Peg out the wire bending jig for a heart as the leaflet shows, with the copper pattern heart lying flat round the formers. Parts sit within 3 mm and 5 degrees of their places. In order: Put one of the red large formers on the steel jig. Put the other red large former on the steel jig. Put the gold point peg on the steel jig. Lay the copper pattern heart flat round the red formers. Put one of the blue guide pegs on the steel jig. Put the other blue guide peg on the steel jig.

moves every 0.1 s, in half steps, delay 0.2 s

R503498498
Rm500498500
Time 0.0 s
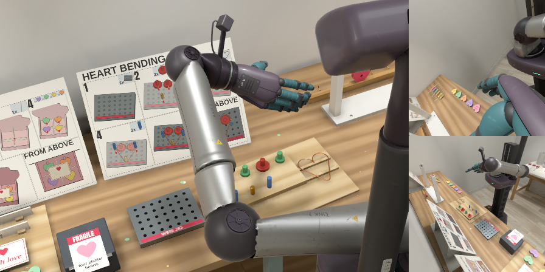C543 R533698502555549568573512433096t515488623i521606624m504606625r487607622l472604602e503700404

Ri498500500m500481499r500489501l500498501
Ri496500500m500456485r500458494l502476507
R502500499i495500500m502445462r502437467l506446496
Rm502460457r503450448l507439468
Ri498500500m502483470l505462455
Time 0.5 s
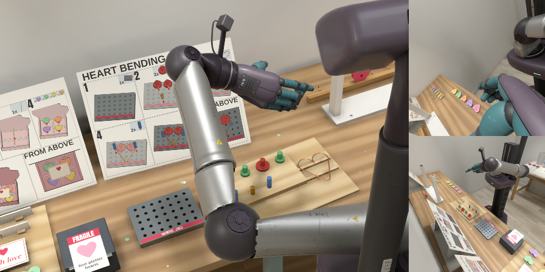C543 R533698502555549568573512433080t515488623i517606624m504560609r488562613l474576609e503700404

Rm501496487l501489465
Rm500499494l500500486
Rt500501500i500499500m500500495r500501495l500501494
R503500501497498502500t500512501i500489501
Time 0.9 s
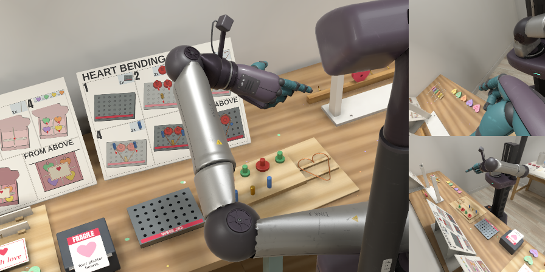C543 R533699502555549568573512433072t515488623i515605624m506544578r490539571l478538563e503700404

R502502503490494503500t500514501i500487501
R500504504484490505500t500515501i500485501
R501506506481486507500t500513500i500486500
R500508507476482507500t500513500i500487500
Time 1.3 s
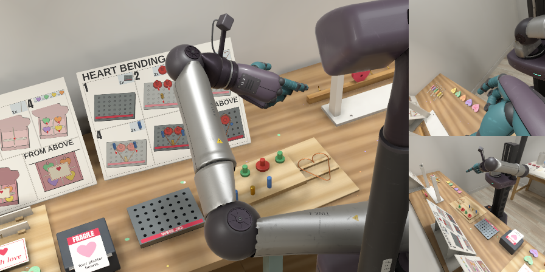C543 R533699503552552567574510434051t515502624i516591625m506544574r490540566l478539560e503698404

R500510512471478510500t500513500i500488500
R499512514468474512500t500511500i500488500
R499514514465470516500t500509500i500488500
R499516514466468518500t500509500i500493500
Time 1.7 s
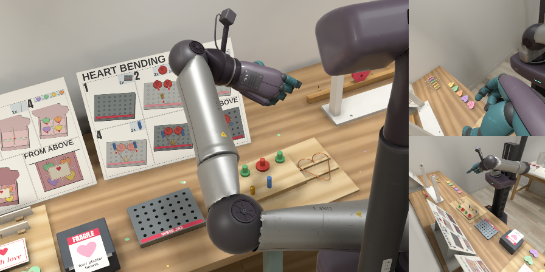C543 R532701505542564564581504442027t515517624i516575625m506544574r490540566l478539560e505692404

R501518513467466519500t500508500i500495500
R500518516470466520500t500503499i500495499
R500518516473464521500t501516495i502480494m500500498r500500497l501501498
R500520516476462521500t500506499i500494499m500500499r500500499l500501499
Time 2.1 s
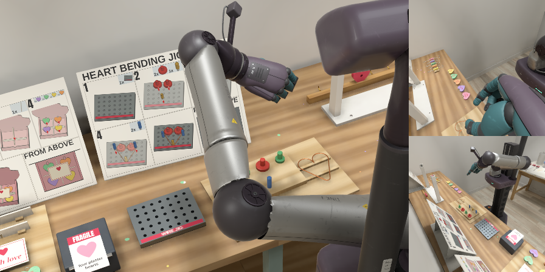C543 R531705507524579557590503457014t515527624i516566625m506544574r490540566l478539560e508683403

R502522515478462522500t501515496i502488496m500500498r500500498l500501498
R502522515481460523500t500498501i499505502m500500501r500500501l500500501
R502522515481460523500t499492503i498510503m500500502
R500524516484458524500
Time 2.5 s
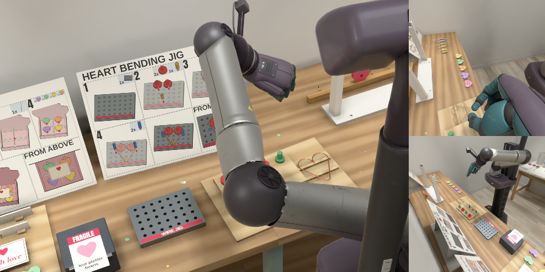C543 R530709510503587548596510476000t516539621i517553622m506544572r490540564l479540558e513673402

R500524516485458523500r500500501
R500526516488458523500t500498500
R500528516489458525500i500501500
R501530518491458524500
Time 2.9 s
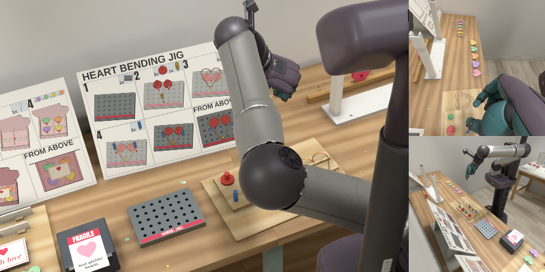C543 R529713512482591538598521497011t515529625i515564626m506544575r490540566l479539559e520663403

R501530518494458525500
R500532516495456524500
R500532516496456525500
R500534516498456524500
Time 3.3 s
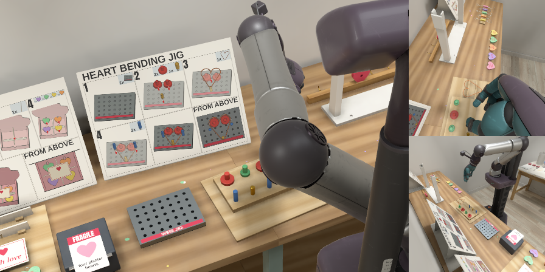C543 R527718515462588527592534519011t515528624i515565625m506544575r490540566l479539559e529654405

R499536517501458525500
R499538517503458524500
R499540517507458524500
R500542516512458523500
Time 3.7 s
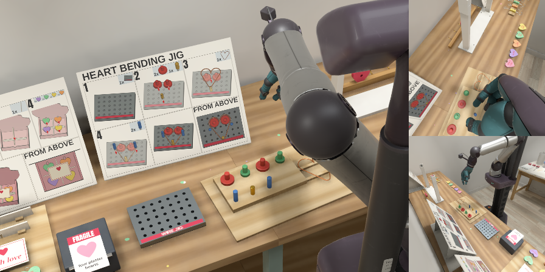C543 R526724517445582515579546539011t515528624i515565625m506544575r490540566l479539559e539645411

R499544514516460523500
R496546514526466520500
R496550514534472515500
R495552512541482506500
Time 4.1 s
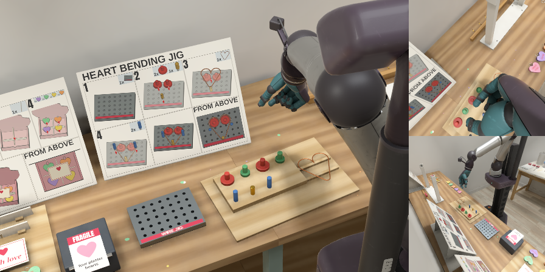C543 R525731520432573506562552559011t515528624i515565625m506544575r490540566l479539559e550639420

R496556509545494497500
R497560506544504488500
R499566505541510483500
R498570504537514480500
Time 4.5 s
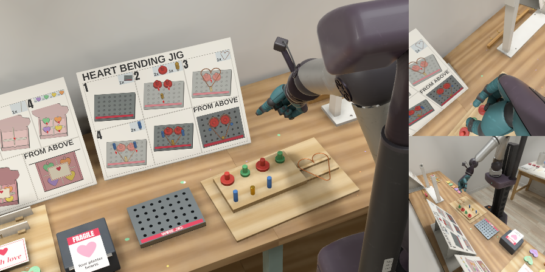C543 R523740522431570518556537574011t515528624i515565625m506544575r490540566l479539559e557637426

R496582505536516479500
R491594505535516477500
R489602504529514478500
R492600502522512482500
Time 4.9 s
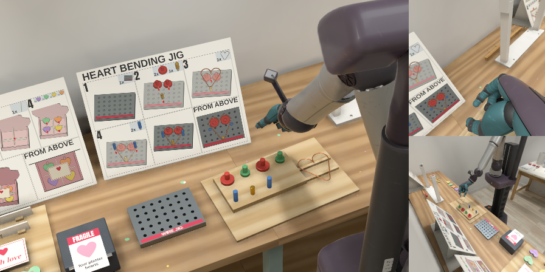C543 R523753524442572537565514575011t515528624i515565625m506544575r490540566l479539559e554641438

R497588502514510489500
R500572500510506494500
R502552499
R503536498
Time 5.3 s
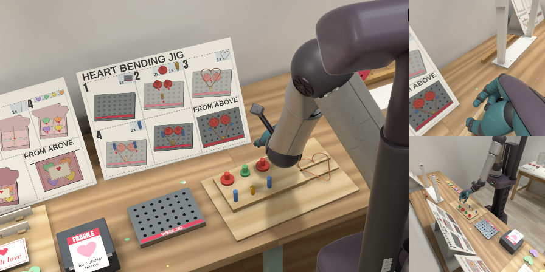C543 R522768525450572548570501572011t515528624i515565625m506544575r490540566l479539559e540652446

hold
hold
R502502499
hold
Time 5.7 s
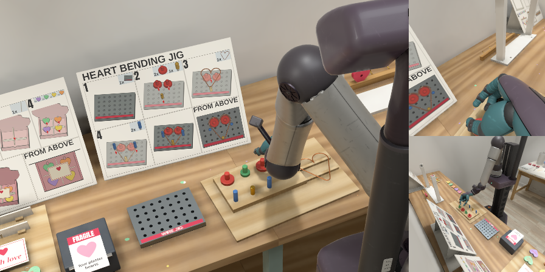C543 R522773525450572549570500571011t515528624i515565625m506544575r490540566l479539559e537656449

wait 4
R503496498
hold
hold
R503498498
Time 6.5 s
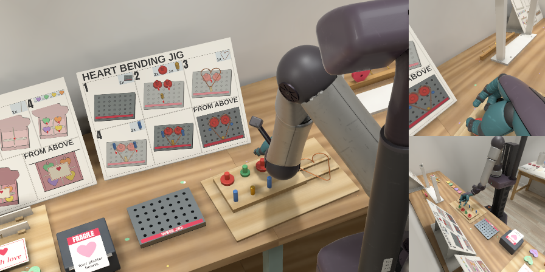C543 R522773526450572549570500571011t515528624i515565625m506544575r490540566l479539559e537656449

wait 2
R503506498
R502518496
R502534496
R503546498
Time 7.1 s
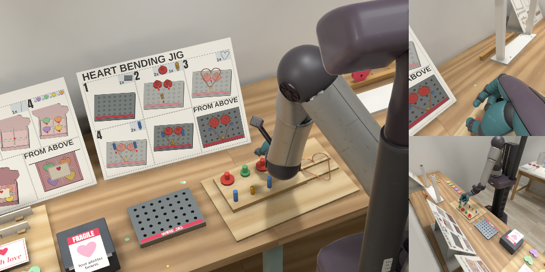C543 R522773525450572549570500571011t515528624i515565625m506544575r490540566l479539559e537656449

R503552498
R503548498
R502538496
R503524498e482524508
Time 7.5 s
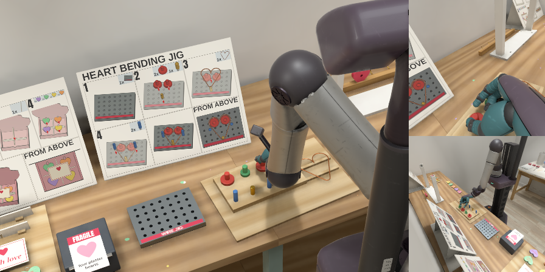C543 R522781525450572549570500571011t515528624i515565625m506544575r490540566l479539559e533662454

R503514498e488516503
hold
hold
hold
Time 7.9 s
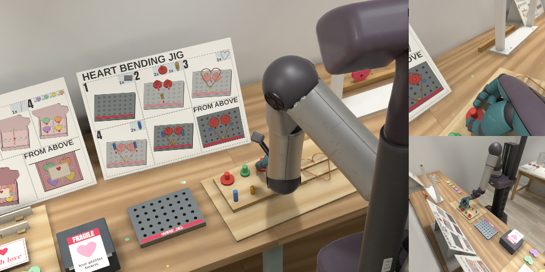C543 R522785525450572549570500571011t515528624i515565625m506544575r490540566l479539559e531665455

hold
Rt500505500i500495500
hold
Rt500505500i501494500
Rt500505500i501494500
Rt500501500i500498500
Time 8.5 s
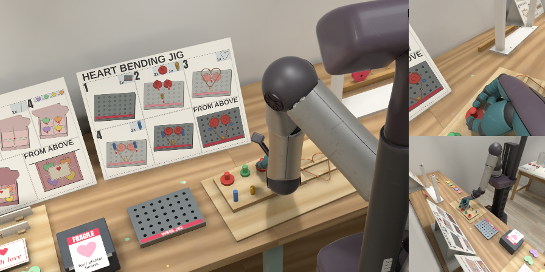C543 R522785525450572549570500571005t515532624i515561626m506544575r490540566l479539559e531666455

Rm500500499r500500499
R502492499i500499499m500500498l500500499
R502482499t500501499
R499460498r500500499
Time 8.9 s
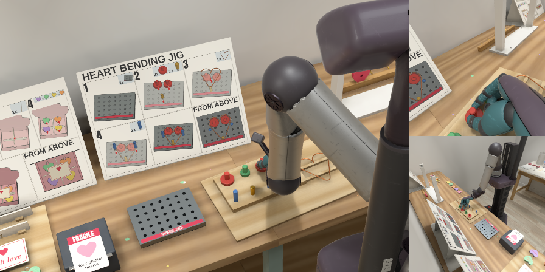C543 R523785525450572549570500571004t515533625i516559626m506544574r490540566l479539559e531665455

R495432496
R474420487500494500500
R441424475500484500500
R409446461500476500500
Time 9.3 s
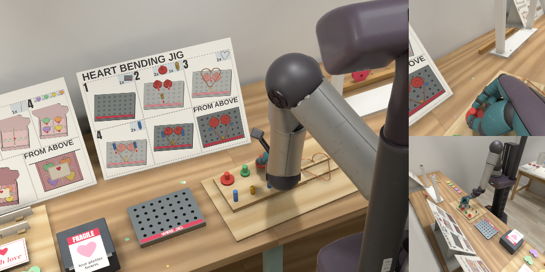C543 R522778525450572549570500571004t515532624i516559626m506544573r490540565l478539559e534658450

R385468452500470500500
R376484448500468500500
R372492445501468502500e475504466
R372496445501468502500
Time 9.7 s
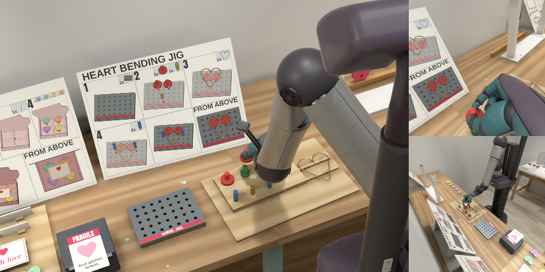C543 R507770519445572542560500580004t515532624i516559626m506544573r490540565l478539559e535654443

R372498445500468500500
R372498445500466500500
R371498446500466500500
R372500445500466500500
